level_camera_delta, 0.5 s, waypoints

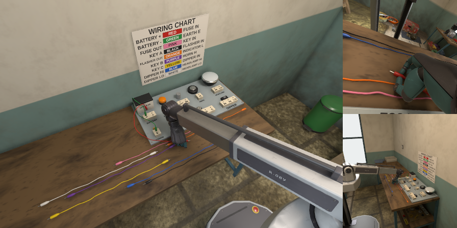R 49 847 506, 22 97 12, 16 8 -98, 0, tips 18 37 103, 19 58 103, 6 33 79, -8 30 72, -17 30 63. Base. Camera 841, -2 76 65, 100 3 0

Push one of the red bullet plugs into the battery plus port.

R500495500500500500500t501510495i502491495m500499492r500499493l501501496 B500500500
